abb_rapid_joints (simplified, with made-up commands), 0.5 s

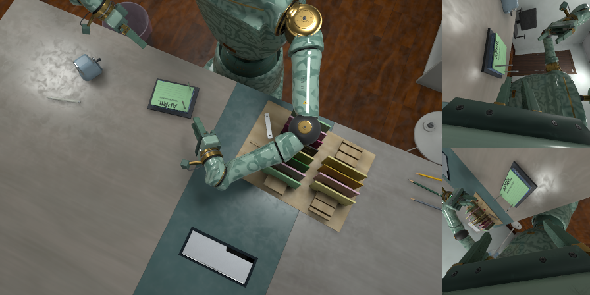R joints 86 65 -48 122 -89 103 -138, 415 -189 985, -12 62 -77, -28 -77 -58, 110. L joints 95 40 -95 73 -48 101 -65, 514 115 886, -50 -83 -23, -41 0 91, 22. Torso joints 183. Base. Camera 765 429 1991, -20 -17 -96, -59 81 -2
T_ROB_R: MoveAbsJ [85.7,65.4,-48.0,122.2,-89.1,102.7,-138.2], v10, fine, tool0;
T_ROB_R: g_MoveTo 110.0;
T_ROB_L: MoveAbsJ [94.9,40.1,-95.2,73.1,-48.2,101.1,-65.1], v10, fine, tool0;
T_ROB_L: g_MoveTo 21.6;
Set_torso [183.5];
Set_base [0.0,0.0,0.0];

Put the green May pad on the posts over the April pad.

T_ROB_R: MoveAbsJ [85.8,65.3,-48.0,122.3,-89.1,102.7,-138.1], v10, fine, tool0;
T_ROB_L: MoveAbsJ [102.7,54.0,-94.9,82.7,-61.2,102.6,-74.1], v200, fine, tool0;
T_ROB_L: g_MoveTo 19.5;
